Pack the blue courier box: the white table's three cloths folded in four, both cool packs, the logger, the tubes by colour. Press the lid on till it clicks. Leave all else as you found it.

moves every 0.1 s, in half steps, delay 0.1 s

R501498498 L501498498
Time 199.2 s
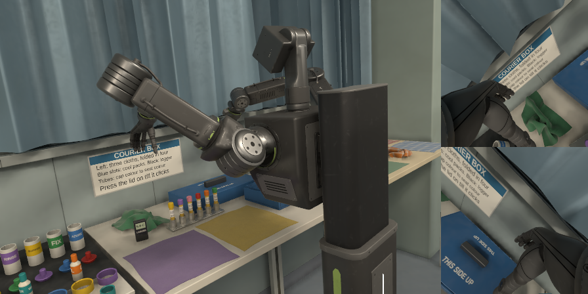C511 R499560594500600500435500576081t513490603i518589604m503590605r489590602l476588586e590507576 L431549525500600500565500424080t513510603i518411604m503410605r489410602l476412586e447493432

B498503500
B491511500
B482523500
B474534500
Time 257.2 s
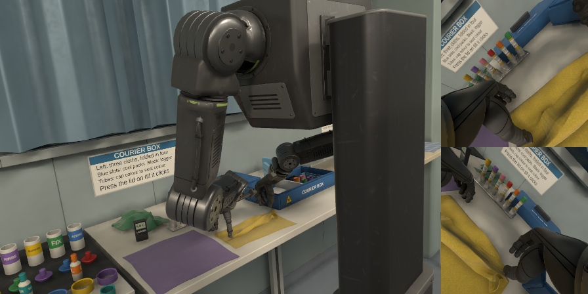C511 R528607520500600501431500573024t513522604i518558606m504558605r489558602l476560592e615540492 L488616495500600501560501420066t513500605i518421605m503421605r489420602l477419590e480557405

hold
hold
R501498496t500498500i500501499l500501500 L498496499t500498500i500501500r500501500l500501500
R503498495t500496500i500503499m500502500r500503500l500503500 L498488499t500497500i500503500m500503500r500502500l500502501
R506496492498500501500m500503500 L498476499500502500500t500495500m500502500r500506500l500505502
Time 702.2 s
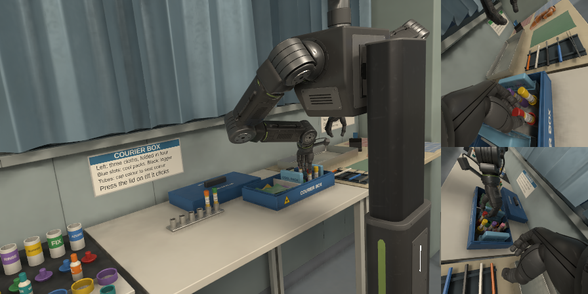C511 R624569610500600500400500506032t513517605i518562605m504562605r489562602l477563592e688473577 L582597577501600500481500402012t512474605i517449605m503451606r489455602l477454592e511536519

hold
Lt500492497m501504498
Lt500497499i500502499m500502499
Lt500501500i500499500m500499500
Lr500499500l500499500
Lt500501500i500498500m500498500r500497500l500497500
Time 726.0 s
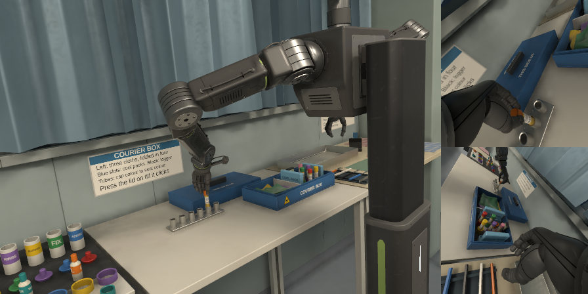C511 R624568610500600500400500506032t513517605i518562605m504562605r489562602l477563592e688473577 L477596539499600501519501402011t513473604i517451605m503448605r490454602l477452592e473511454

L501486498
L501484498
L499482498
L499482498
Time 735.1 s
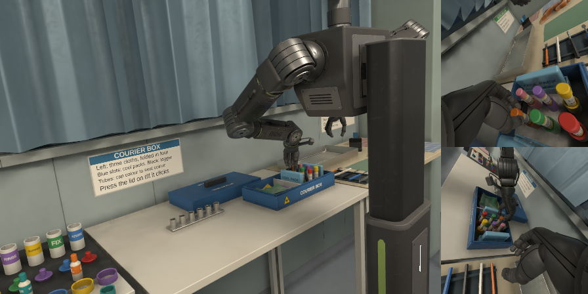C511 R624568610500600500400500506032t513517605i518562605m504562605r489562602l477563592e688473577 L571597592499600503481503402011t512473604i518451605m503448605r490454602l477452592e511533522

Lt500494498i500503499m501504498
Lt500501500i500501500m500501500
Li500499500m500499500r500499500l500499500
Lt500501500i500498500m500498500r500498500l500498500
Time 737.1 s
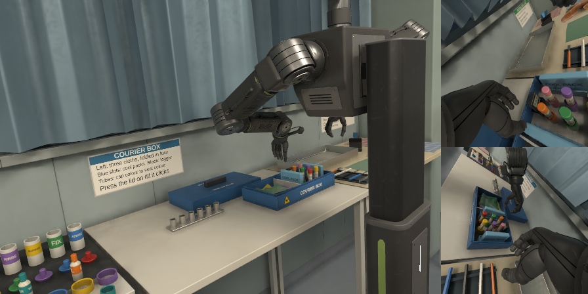C511 R624568610500600500400500506032t513517605i518562605m504562605r489562602l477563592e688473577 L556585592506600504502504400031t512482604i518439605m503439606r490438602l477437592e499528516

L393494493503470495500t500503500i500497500m500497500r500497500l500497500
L390496490503472497500
L386496489505472496500t500503500i500498500m500498500r500498500l500498500e454492451
L383498488505472496500e456488451
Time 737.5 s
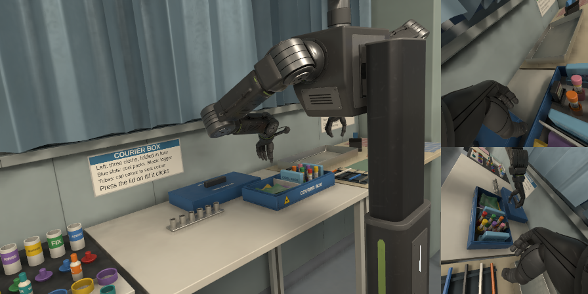C511 R624569610500600500400500506032t513517605i518562605m504562605r489562602l477563592e688473577 L540585591508599506518505402037t512485604i518436605m503436606r490435602l477434592e492528508

L382498490505472496500i500499500m500499499r500498500l500499500
L384498489503472497500r500499500
L384500491503472497500m500499500
L386502491505472496500
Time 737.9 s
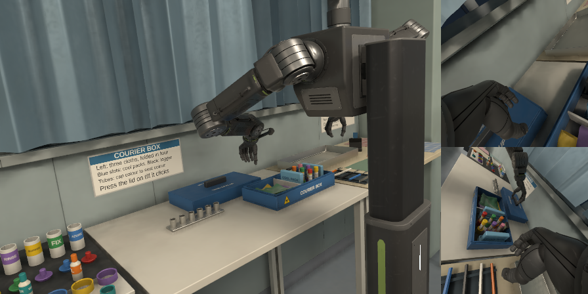C511 R624568610500600500400500506032t513517605i518562605m504562605r489562602l477563592e688473577 L522585590509599510533506406039t512487604i518435605m503435605r490434602l477433592e486527500

L384504491505470496500
L384508491505470496500e481496464
L383512494505470496500e485496471
L388518495505470496500e489498478
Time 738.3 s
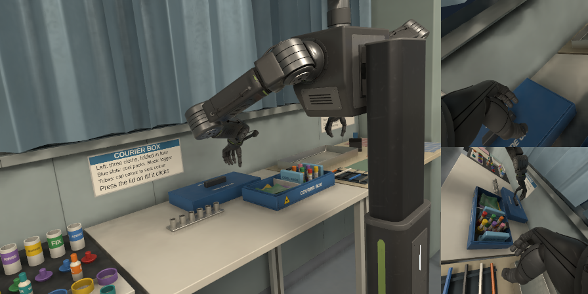C511 R624568610500600500400500506032t513517605i518562605m504562605r489562602l477563592e688473577 L504586590510599514547508412039t512487604i518435605m503434605r490434602l477433592e483526494

L393528497505472496500
L401536503504476499500
L418550504502482499500
L441566505
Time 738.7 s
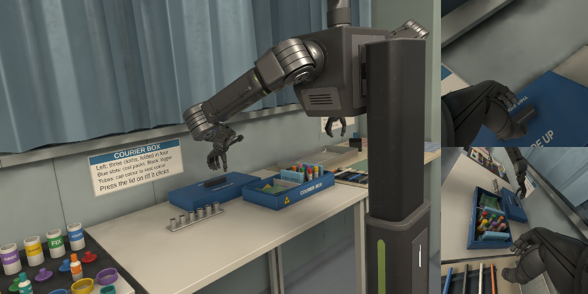C511 R624568610500600500400500506032t513517605i518562605m504562605r489562602l477563592e688473577 L488591590509598517559508420039t512487604i518435605m503434605r490434602l477433592e483527493

L463570503500494500500
L482564501
L493548498
hold
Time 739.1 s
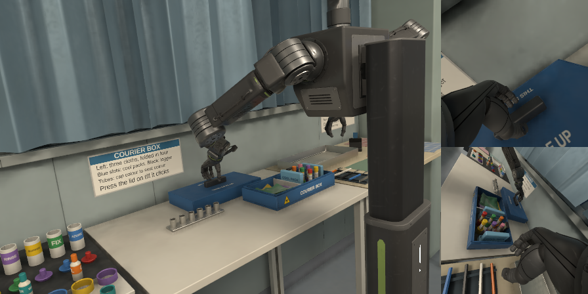C511 R624568610500600500400500506032t513517605i518562605m504562605r489562602l477563592e688473577 L483601591509598517561508421039t512487604i518435605m503434605r490434602l477433592e486532495

hold
hold
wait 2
Lt500495500i500505500m500506500r500506500l500503500
Lt500489500i500511500m500511500r500511500l500509500
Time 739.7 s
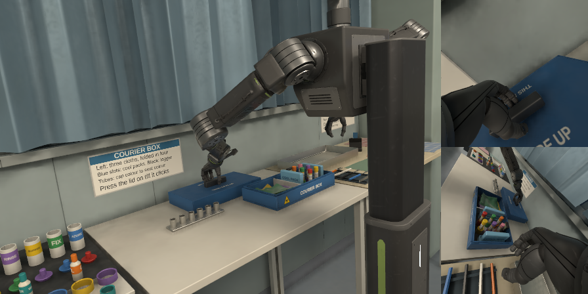C511 R624568610500600500400500506032t513517605i518562605m504562605r489562602l477563592e688473577 L483603591509598517561508421039t512486604i518435605m503434605r490434602l477433592e487532495

Lt500488500i500512500m500512500r500512500l500510500
Lt500489500i499511500m500512500r500511500l500510499
Lt500501500i499505500m500506500r500505500l500505499
Lt501493498i500503499m501501499r500502499l500506500
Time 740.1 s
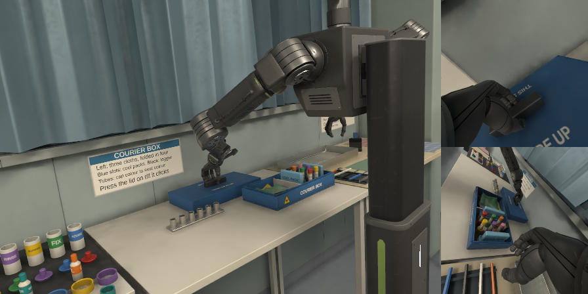C511 R624568610500600500400500506032t513517605i518562605m504562605r489562602l477563592e688473577 L483603591509598517561508421018t512478605i518447606m503447606r489447603l477445592e487532495

Lt503476491i500509496m501503497r500503499
Lt505464483i499516493m501507496r500504499
Lt505463481i499518492m500509496r501505498l500503499
Lt505463481i499520492m500511496r501506498l500504499
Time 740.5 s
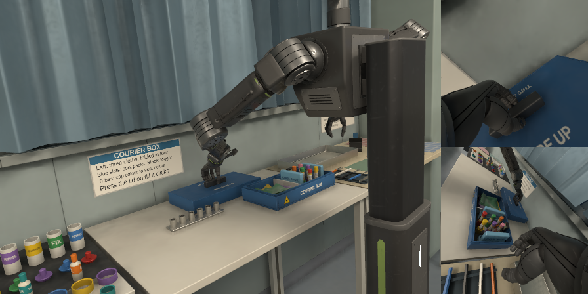C511 R624568610500600500400500506032t513517605i518562605m504562605r489562602l477563592e688473577 L483603591509598517561508421016t513476604i517447605m504447605r489447603l477447592e487532495

hold
L499498498502498499500t504464481l501503499
Ll501503499
hold
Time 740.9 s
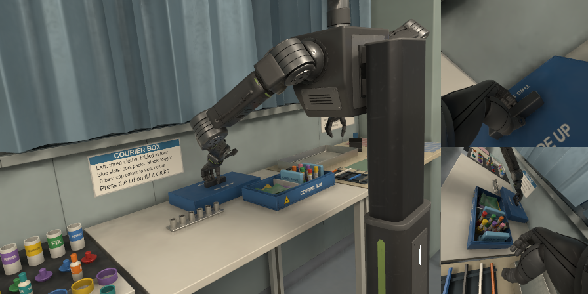C511 R624568610500600500400500506032t513517605i518562605m504562605r489562602l477563592e688473577 L483603591509598517561508421016t513476604i516447605m503448605r489448602l477448592e487532495

hold
hold
L501494496
L503492495
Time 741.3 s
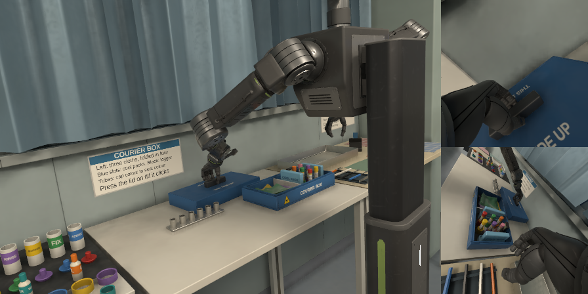C511 R624568610500600500400500506032t513517605i518562605m504562605r489562602l477563592e688473577 L483603591509598517561509421015t513476604i516447605m503448605r489448602l477449591e487533495

L503486495
L504484493t502464481i501522490l501501500
L504482493e491488497
L505482490
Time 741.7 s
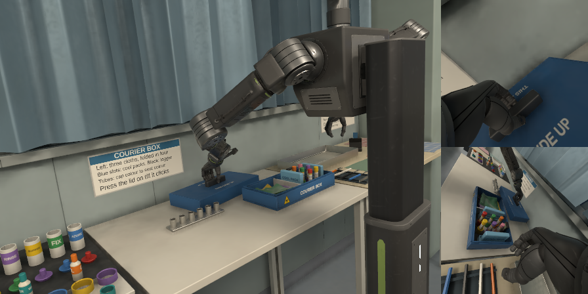C511 R624568610500600500400500506032t513517605i518562605m504562605r489562602l477563592e688473577 L484602591509598518561509421015t514475604i516447605m503448605r489449602l477450591e486532494

L505484490
L507484489
L507486489
L505488490
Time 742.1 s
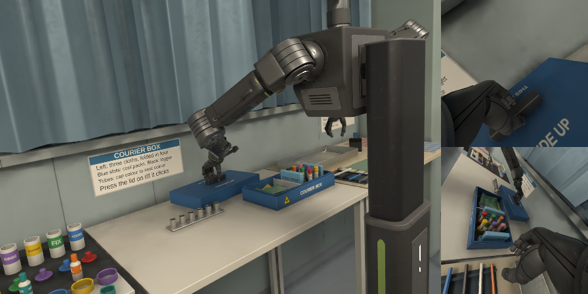C511 R624568610500600500400500506032t513517605i518562605m504562605r489562602l477563592e688473577 L484599589509598518561509421015t514475604i515447605m503448605r489449602l477450591e485531493

L504490493t500464481
hold
hold
hold
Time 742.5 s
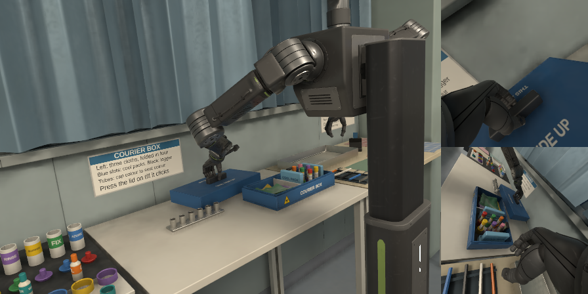C511 R624568610500600500400500506032t513517605i518562605m504562605r489562602l477563592e688473577 L485598589509598518561509421015t513475604i515447605m503448605r489449602l477450592e485531492

hold
L501496496500502500500
hold
L501494496500506500500
L501492496500508500500
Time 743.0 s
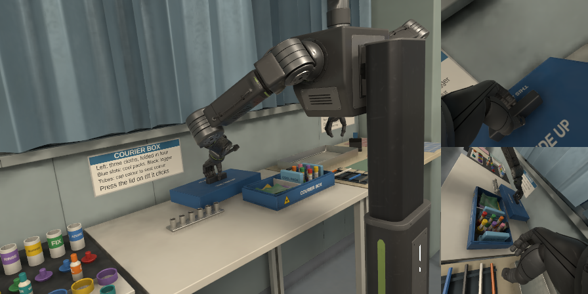C511 R624568610500600500400500506032t513517605i518562605m504562605r489562602l477563592e688473577 L485598589509598517560509421015t513475604i515447605m503448605r489449602l477450592e484530492

L503490495501512502500t500465481l499501500
L503488495501512502500
L503488495500512500500
L503488495500512500500t500464482l501502500
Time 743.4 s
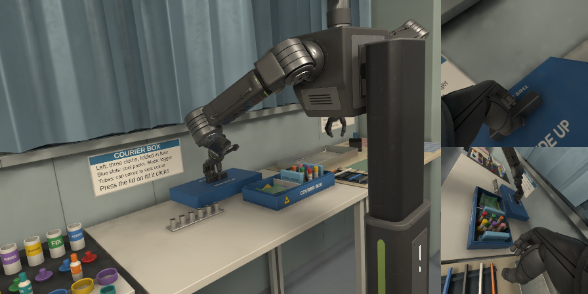C511 R624568610500600500400500506032t513517605i518562605m504562605r489562602l477563592e688473577 L486597588509598517555509417015t513476604i515447605m503448605r489449602l476450592e483529491

L503490497500510500500
L503492497500508500500
L501494498500506500500t499465482
hold
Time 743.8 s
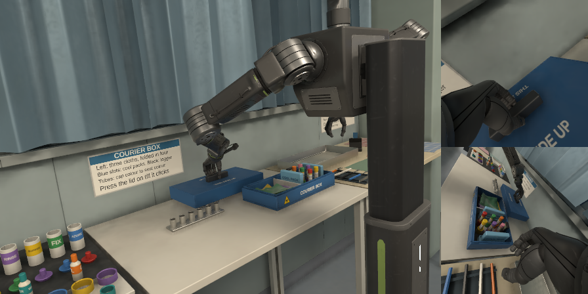C511 R624568610500600500400500506032t513517605i518562605m504562605r489562602l477563592e688473577 L486596588510598516551509415015t512476604i515447605m503448605r489449602l477450592e483528491

hold
L501496496
hold
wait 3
R499496498 L499494498
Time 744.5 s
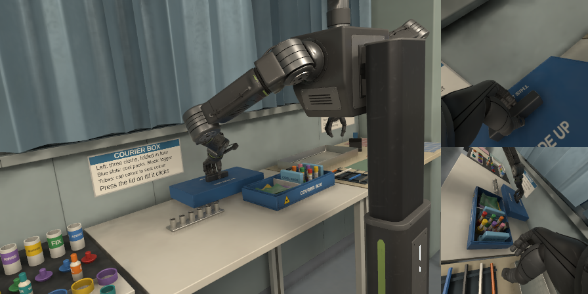C511 R624568610500600500400500506032t513517605i518562605m504562605r489562602l477563592e688473577 L486596588510598516550509414015t512476604i515447605m503448605r489449602l476450592e482528491

R499486498e499488502 L499484498e499482504
R501468498e499470502 L499466498e499466504
R501448496e500452500 L501446496e499450502
R501432496e501440498 L501432496e498438501
R501428496e501436498 L501426496e498434501
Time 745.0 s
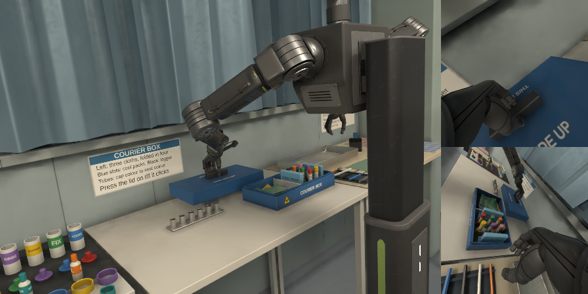C511 R624563610500600500400500506032t513517605i518562605m504562605r489562602l477563592e688467577 L486591588510598516550509414015t512476604i515447605m503448605r489449602l476450592e482521491

R501430496e500436500 L499428496e499434502
R499434496e499438502 L499432498e501436502
R499440498e499442504 L499438498t498465483i501521491m501509496r500503499e501438504
R499452498e498450507 L501450498e504446505
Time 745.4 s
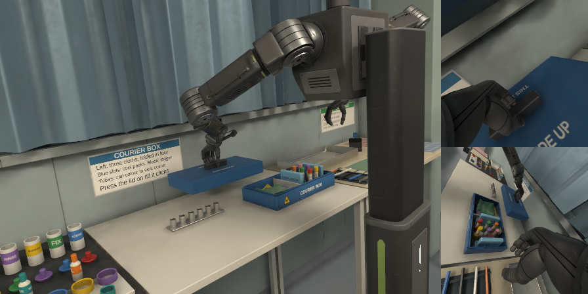C511 R624553610500600500400500506032t513517605i518562605m504562605r489562602l477563592e688457576 L486580588510598516551509414016t512476604i516447605m503448605r489449602l476450592e482511491

Li500519492l500503499e504464507
Lt499465483i497514495
R501494496 Li497510496m500507497
Lt501466484i498511496l501505499
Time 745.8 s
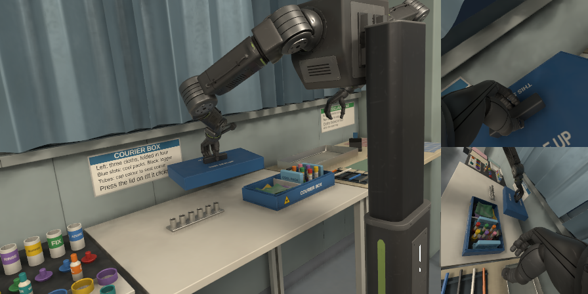C511 R624548610500600500400500506032t513517605i518562605m504562605r489562602l477563592e688453577 L486576588510598516550509414016t510477604i519449605m503448605r489448602l476449592e482507491

R501496496 Li499513495l501504499
Li499514494
hold
hold
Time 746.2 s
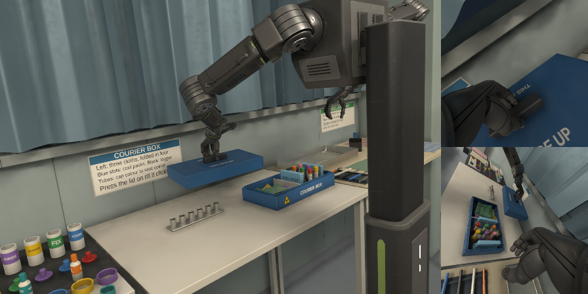C511 R624548610500600500400500506032t513517605i518562605m504562605r489562602l477563592e688452577 L486576588510598516551509414016t510477604i519449605m503448605r489448602l476449592e482507491

L505494494500498500500t502465484i498514495
L510492491t502464483
L516488485498496499500
L523486480498494499500t502465483i499516494
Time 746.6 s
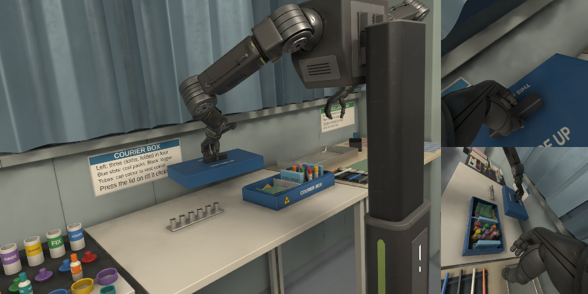C511 R624548610500600500400500506032t513517605i518562605m504562605r489562602l477563592e688452577 L487575588510598516551508415016t511477604i518448605m502448605r489448602l476449592e482507491

L533486477495494497500
L543486476495494497500t502466484
L551490476495494497500
L556492479497494497500t501467485i498515494l502504499
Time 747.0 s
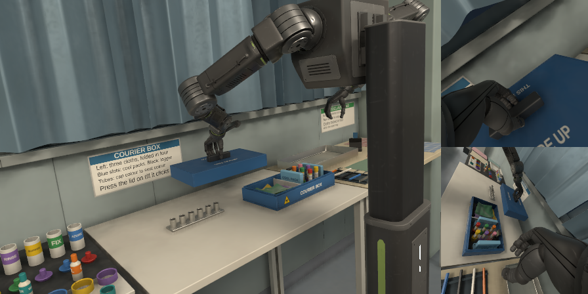C511 R624548610500600500400500506032t513517605i518562605m504562605r489562602l477563592e688452577 L492574585511598514554506416016t511477604i519448605m502448605r489448602l476449592e482508489

L561494479497494497500
L564494485497494497500
L567496486
L568496490498496499500i500517493l501503499e516514518
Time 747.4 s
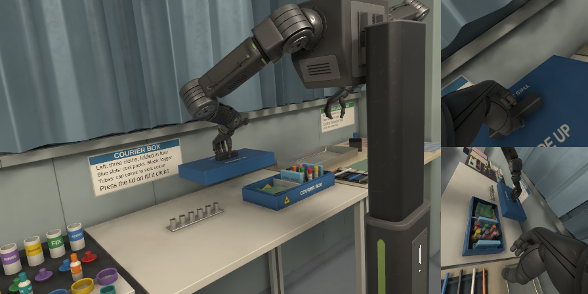C511 R624548610500600500400500506032t513517605i518562605m504562605r489562602l477563592e688452577 L501573582512598513557504418016t511477604i517448605m502448605r489448602l477450592e484510489

L571496493498496499500e517514522
L572496495498496499500t502466484e520514525
L572496497i498515494e522518525
L572496497499498498500e525518526
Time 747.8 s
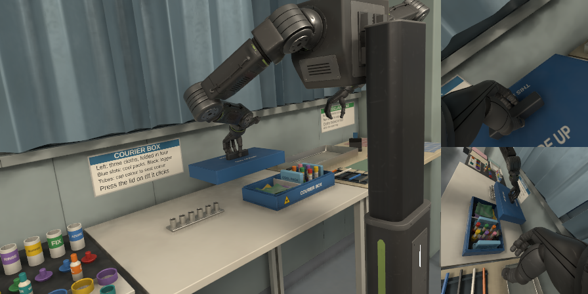C511 R624548610500600500400500506032t513517605i518562605m504562605r489562602l477563592e688452577 L512573582512599512559502419016t512477604i519448605m502448605r489448602l477449592e486513492

L572496497499498498500e527520525
L572496497i499517493e527518527
L572496495
L571498493
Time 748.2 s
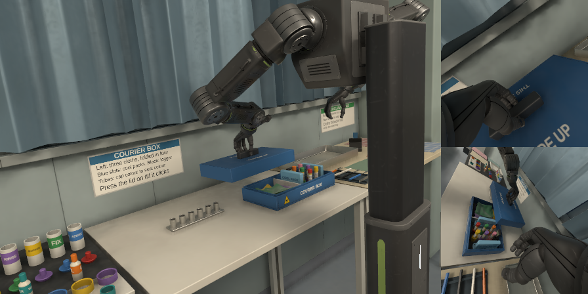C511 R624548610500600500400500506032t513517605i518562605m504562605r489562602l477563592e688452577 L524573582513599511560501420016t512477604i518448605m502448605r489448602l477450592e490516496

L571498493
L572498490
L572498490
L574498490
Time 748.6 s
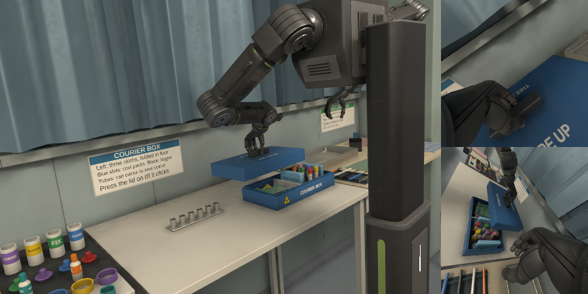C511 R624548610500600500400500506032t513517605i518562605m504562605r489562602l477563592e688452577 L535573581513599511560501420016t512477604i518448605m502448605r489448602l477450592e495519499

L572498490e538518528
L572500490e538516528
L572500490e540516528
L569502492e538510530
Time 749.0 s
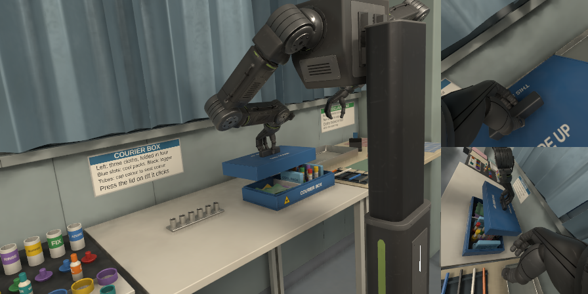C511 R624548610500600500400500506032t513517605i518562605m504562605r489562602l477563592e688452577 L546573580513599511560501420016t512477604i518448605m502448605r489448602l477450592e501522503

L564502491e525484549
L556504493e517462562
L546504494e514460559
L536508495e515472543
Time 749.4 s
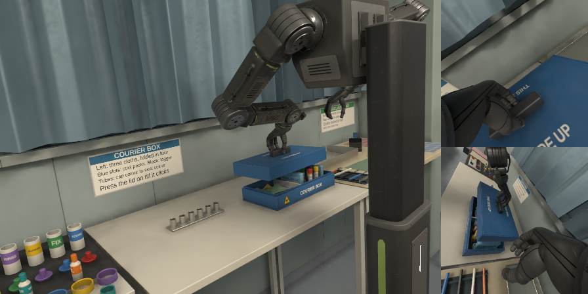C511 R624548610500600500400500506032t513517605i518562605m504562605r489562602l477563592e688452577 L556574579513598512560502420016t512477604i518448605m502448605r489448602l477450592e505519510

L526510496e516488526
L517512495e515498514
hold
L505502496
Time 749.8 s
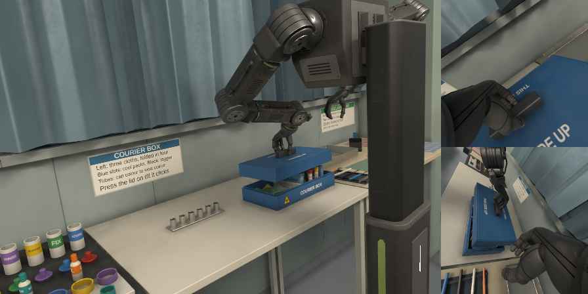C511 R624548610500600500400500506032t513517605i518562605m504562605r489562602l477563592e688452577 L560576579513599511560501420016t512477604i518448605m502448605r489448602l477450592e507518513

hold
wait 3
L501498496
L501500496t502466483m501507497l500503499
L501504498501502502500
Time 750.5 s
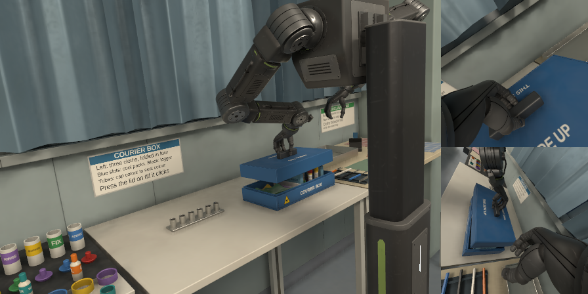C511 R624548610500600500400500506032t513517605i518562605m504562605r489562602l477563592e688452577 L561577579513598511560501420016t512477604i518448605m502448605r489448602l477450592e507518514

L501506498501504502500
L503508497501506502500
L503508497t502465483i499518493r501504498
L501510498
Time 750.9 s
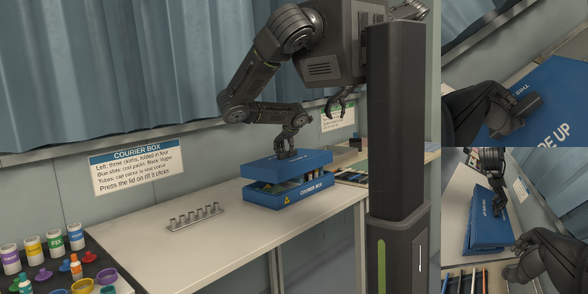C511 R624548610500600500400500506032t513517605i518562605m504562605r489562602l477563592e688452577 L561578579512599511558502419016t512476604i518447605m503448605r489448602l476450592e507519514

L501510496
L499512496
L499512496
L499512496
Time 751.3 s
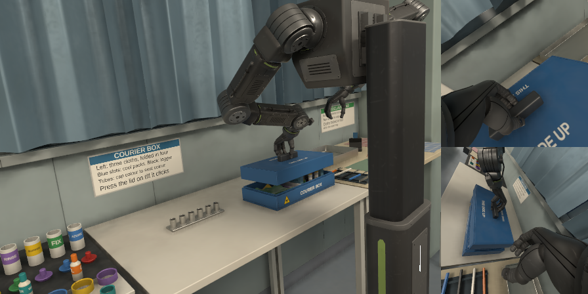C511 R624548610500600500400500506032t513517605i518562605m504562605r489562602l477563592e688452577 L561580579512599511557502418016t512476604i518447605m503448605r489449602l476450591e508519513

L501512498
L501512498r500503499
L501512498
L499514496
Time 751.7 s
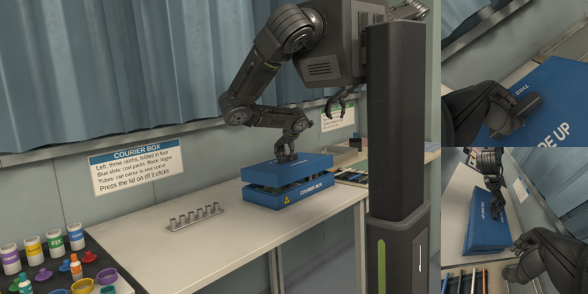C511 R624548610500600500400500506032t513517605i518562605m504562605r489562602l477563592e688452577 L561583579512599511557502418016t512476604i518447605m503448605r489449602l476450591e509520513

L499514496
L499514496
L501512496
L501508498
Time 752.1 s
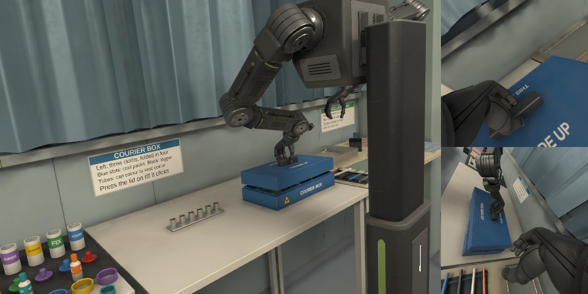C511 R624548610500600500400500506032t513517605i518562605m504562605r489562602l477563592e688452577 L561585579512599511557502418016t512476604i518447605m503448605r489449602l476450591e510522512

L499504498
hold
hold
L499498496l502503499
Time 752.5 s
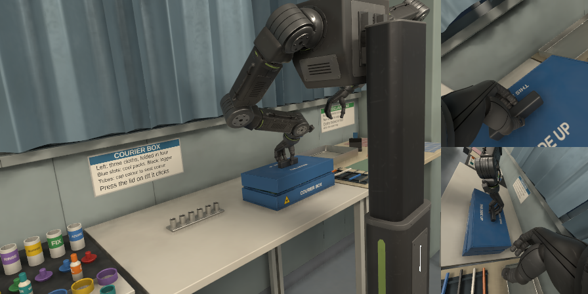C511 R624548610500600500400500506032t513517605i518562605m504562605r489562602l477563592e688452577 L561587579512599511557502418016t512476604i518447605m503448605r489448602l477450591e510522512

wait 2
Ll501502499
L501498496502502501500
L501498496504504501500
L500498494504506501500e494496502
L500498494504506501500
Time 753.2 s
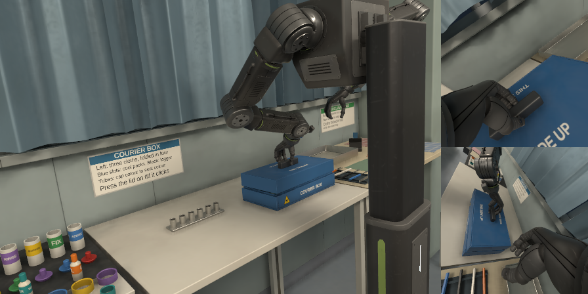C511 R624548610500600500400500506032t513517605i518562605m504562605r489562602l477563592e688452577 L561587579512598513556504417016t512476604i518447605m503448605r489448602l477450591e510522512

L500500494
Ll500501500
L499502496
L499504496
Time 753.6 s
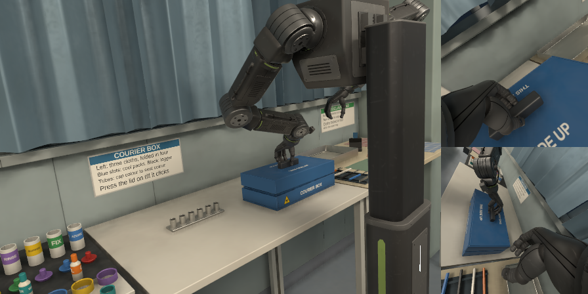C511 R624548610500600500400500506032t513517605i518562605m504562605r489562602l477563592e688452577 L561587578512598513555505416016t512476604i518447605m503448605r489448602l477449591e509522512

L499506496500502500500
L501508496
L501508498
L501506498
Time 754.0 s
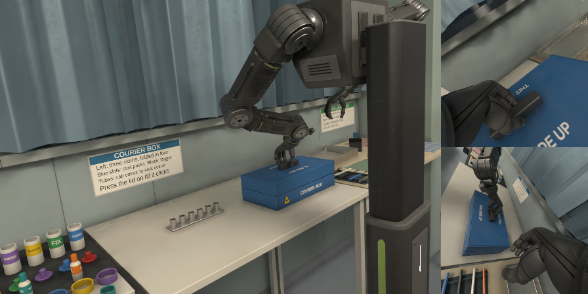C511 R624548610500600500400500506032t513517605i518562605m504562605r489562602l477563592e688452577 L561589578512598513554505416016t512476604i518447605m503447605r489448602l477449591e509522511

hold
hold
L499496496
hold
hold
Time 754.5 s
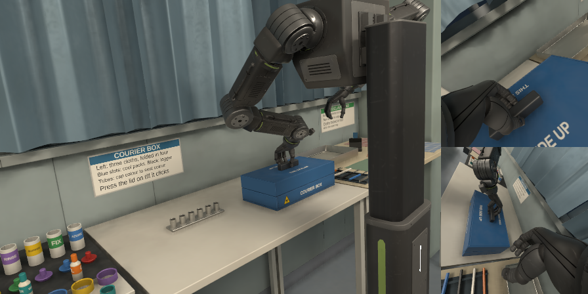C511 R624548610500600500400500506032t513517605i518562605m504562605r489562602l477563592e688452577 L561589578512598513554505416016t512476604i518447605m503447605r489448602l477449591e509522511

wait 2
L501498498
hold
L501500498
hold
L501502496
hold
L501504496t501466484i499520492l501502499
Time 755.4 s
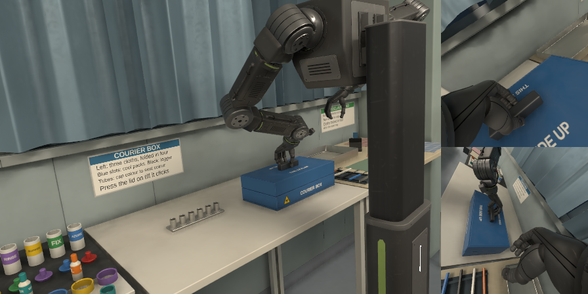C511 R624548610500600500400500506032t513517605i518562605m504562605r489562602l477563592e688452577 L561589578512598513554505416016t512476604i516447605m503447605r489448602l477449591e510522511

hold
L499506496
L499508496t501466483i501521491
hold
L499510496i499519492l500501500
L501510498i495516494
